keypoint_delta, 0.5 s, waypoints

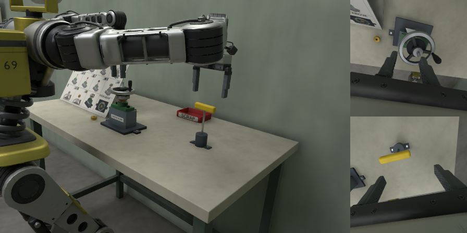R 124 174 868, 0 100 0, 75 0 -66, 104. L -215 172 1071, 5 100 -3, 74 -6 -67, 48. Base. Camera 388, 2 30 95, 100 -6 0

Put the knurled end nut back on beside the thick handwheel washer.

R500500501 L419555536494503507493497506 B500500500
